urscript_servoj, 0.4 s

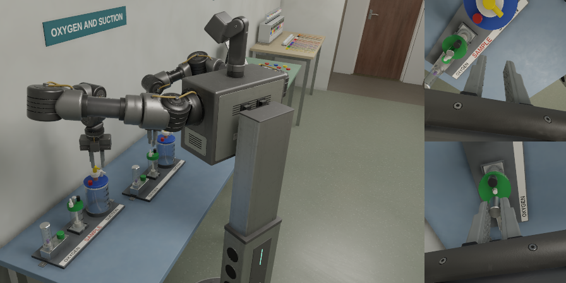R joints 92 -10 -112 72 -70 9 56, 513 47 208, 0 0 -100, -88 -48 0, 15. L joints 111 66 -119 135 -77 0 -56, 360 400 281, 0 0 -100, -54 -84 0, 25. Torso joints 882. Base. Camera -844 939 1052, 65 -61 -46, -67 -74 6
servoj([1.6079, -0.1809, -1.9499, 1.2652, -1.2131, 0.1514, 0.9705]) # right
rq_move(220) # right
servoj([1.9443, 1.1526, -2.0783, 2.3495, -1.3508, -0.0064, -0.9793]) # left
rq_move(196) # left
set_torso([0.882])
set_base([0.000, 0.000, 0.0000])

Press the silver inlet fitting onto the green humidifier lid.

servoj([1.5885, -0.1945, -1.9587, 1.2329, -1.2068, 0.1463, 0.9724]) # right
rq_move(255) # right
set_base([0.000, 0.000, 0.0003])
